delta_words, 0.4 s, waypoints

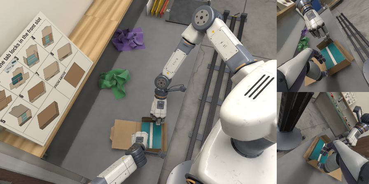R 15 1036 437, -18 98 1, -6 0 -100, 30, tips 16 24 125, 24 69 126, 6 69 126, -10 40 66, -22 40 60. L -64 1036 294, 0 100 0, -6 0 -100, 31, tips 15 -24 125, 23 -70 125, 6 -70 126, -10 -40 66, -22 -39 60. Base. Camera 1132, -8 86 50, 100 9 0

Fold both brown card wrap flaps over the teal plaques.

R left 1 down 26 near 16 tipaway 4 cw 1 close 1t500500500i500500500m500500500r499500500l500500500 L right 1 down 27 away 14 tipnear 4 close 1t500500500i500499500m500500500r500500500l500500500 B500500500
